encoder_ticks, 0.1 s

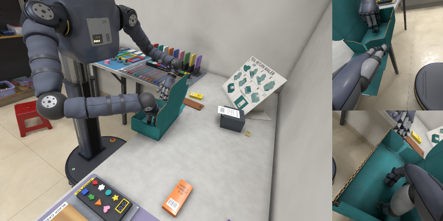R joints 44 27 -62 89 77 -66 -50, 468 -24 867, 1 0 -100, -9 100 0, 45, tips 16 15 124, 24 76 125, 6 74 125, -10 41 61, -21 40 55. L joints -8 49 -8 112 84 -73 -33, 337 238 878, -31 -20 -93, -55 84 1, 29, tips 55 -104 74, 27 -143 97, 5 -153 102, -18 -145 97, -40 -123 85. Torso joints 777. Base. Camera 818 -591 1414, -38 74 -56, 85 52 12
2546,2353,1344,3060,2923,1301,1481,45,16,15,124,24,76,125,6,74,125,-10,41,61,-21,40,55,1961,2603,1960,3325,3002,1216,1673,29,55,-104,74,27,-143,97,5,-153,102,-18,-145,97,-40,-123,85,777,0,0,2048

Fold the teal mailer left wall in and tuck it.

2536,2352,1343,3044,2930,1311,1458,30,15,21,124,24,74,125,6,74,125,-10,41,62,-21,40,55,1804,2613,2045,3409,2944,1330,1673,29,57,-104,74,27,-143,97,5,-153,102,-17,-145,98,-40,-123,85,777,0,0,2048
